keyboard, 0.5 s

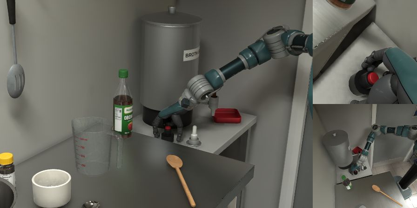R 68 758 1727, 0 100 -1, -93 0 37, 66, tips 15 6 124, 24 87 126, 6 87 125, -10 40 63, -22 40 56. Base. Camera 776, 1 35 94, 100 -3 0

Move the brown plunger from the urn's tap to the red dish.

> r19 ring 0 0 1 little 0 0 2
